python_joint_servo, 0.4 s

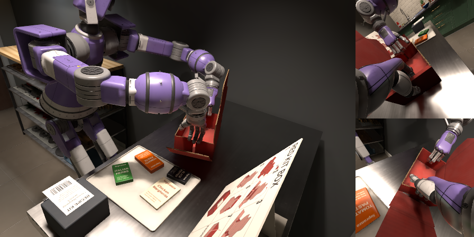R joints 110 21 -91 57 106 -79 -62, 577 -97 72, 0 -31 -95, -11 95 -31, 0, tips 64 95 80, 23 80 105, 4 84 111, -13 79 106. L joints 94 48 -76 84 108 -60 -55, 537 153 49, 5 -4 -100, -18 98 -5, 6, tips 16 -36 125, 23 -58 124, 6 -57 123, -11 -45 57. Torso joints 456. Base. Camera 818 -703 558, -37 78 -50, 89 46 5
right.servo_j([1.914, 0.370, -1.582, 0.996, 1.854, -1.385, -1.078])
right.gripper.move(0.000)
right.move_thumb(0.064, 0.095, 0.080)
right.move_index(0.023, 0.080, 0.105)
right.move_middle(0.004, 0.084, 0.111)
right.move_ring(-0.013, 0.079, 0.106)
left.servo_j([1.637, 0.839, -1.330, 1.461, 1.882, -1.050, -0.959])
left.gripper.move(0.006)
left.move_thumb(0.016, -0.036, 0.125)
left.move_index(0.023, -0.058, 0.124)
left.move_middle(0.006, -0.057, 0.123)
left.move_ring(-0.011, -0.045, 0.057)
torso.move(0.456)
base.move(0.000, 0.000, 0.000)

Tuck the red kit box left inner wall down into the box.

right.servo_j([1.911, 0.344, -1.601, 0.959, 1.839, -1.401, -1.087])
right.move_thumb(0.065, 0.096, 0.079)
right.move_index(0.024, 0.081, 0.107)
right.move_ring(-0.014, 0.081, 0.107)
left.servo_j([1.597, 0.815, -1.336, 1.401, 1.900, -1.046, -1.000])
left.gripper.move(0.000)
left.move_thumb(0.016, -0.053, 0.119)
left.move_index(0.023, -0.058, 0.123)
left.move_middle(0.006, -0.056, 0.122)
left.move_ring(-0.010, -0.043, 0.056)
torso.move(0.454)
